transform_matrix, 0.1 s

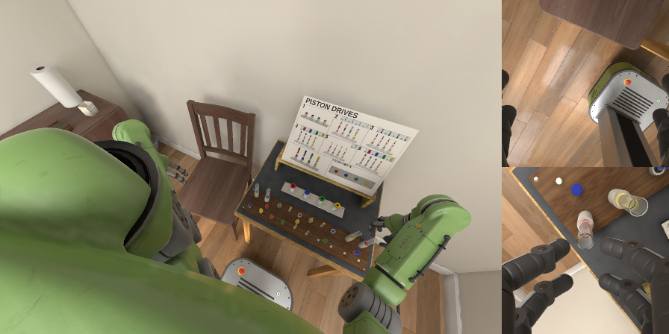R 455 -315 123, 0 0 -100, 55 83 0, 24, tips 18 -20 146, 18 20 146, -18 20 146, -18 -20 146. L 258 504 185, 0 0 -100, 51 -86 0, 126, tips 18 74 147, 18 -74 147, -18 -74 147, -18 74 147. Base. Camera 94 34 822, 49 26 -84, 47 -88 0
right matrix: -0.833 0.554 -0.001 0.455 0.554 0.833 0.004 -0.315 0.003 0.003 -1.000 0.123; gripper: 0.024; thumb: 0.018 -0.020 0.146; index: 0.018 0.020 0.146; middle: -0.018 0.020 0.146; ring: -0.018 -0.020 0.146
left matrix: 0.862 0.507 0.003 0.258 0.507 -0.862 0.000 0.504 0.003 0.002 -1.000 0.185; gripper: 0.126; thumb: 0.018 0.074 0.147; index: 0.018 -0.074 0.147; middle: -0.018 -0.074 0.147; ring: -0.018 0.074 0.147
base: 0.000 0.000 0.000

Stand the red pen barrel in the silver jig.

right matrix: -0.833 0.554 0.000 0.456 0.554 0.833 0.004 -0.315 0.002 0.003 -1.000 0.109; thumb: 0.018 -0.019 0.146
left matrix: 0.862 0.507 0.002 0.258 0.507 -0.862 -0.001 0.504 0.002 0.002 -1.000 0.185
